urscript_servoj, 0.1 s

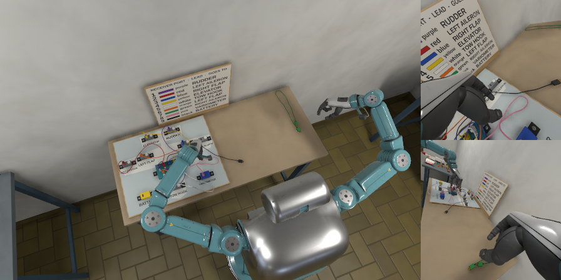R joints 101 81 -63 89 124 -81 -23, 474 -389 242, -4 31 -95, 75 64 18, 15, tips 15 26 124, 15 68 126, 7 44 74. L joints 123 61 -103 112 91 -62 42, 517 222 143, -16 -15 -98, -96 26 11, 15, tips 15 -26 124, 15 -67 125, 6 -44 75. Torso joints 230. Base. Camera 23 322 1356, 41 -12 -90, -33 -95 -2
servoj([1.7616, 1.4121, -1.1010, 1.5600, 2.1710, -1.4073, -0.3940]) # right
rq_move(216) # right
set_thumb([0.015, 0.026, 0.124]) # right
set_index([0.015, 0.068, 0.126]) # right
set_middle([0.007, 0.044, 0.074]) # right
servoj([2.1487, 1.0614, -1.7950, 1.9551, 1.5914, -1.0737, 0.7270]) # left
rq_move(216) # left
set_thumb([0.015, -0.026, 0.124]) # left
set_index([0.015, -0.067, 0.125]) # left
set_middle([0.006, -0.044, 0.075]) # left
set_torso([0.230])
set_base([0.000, 0.000, 0.0000])

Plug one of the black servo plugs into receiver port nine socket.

servoj([1.7611, 1.4119, -1.1014, 1.5592, 2.1713, -1.4072, -0.3948]) # right
rq_move(215) # right
set_thumb([0.015, 0.025, 0.125]) # right
servoj([2.0556, 1.0585, -1.7657, 1.9390, 1.6807, -0.9453, 0.6846]) # left
rq_move(215) # left
set_thumb([0.015, -0.025, 0.124]) # left
set_index([0.015, -0.068, 0.125]) # left
set_middle([0.006, -0.043, 0.075]) # left
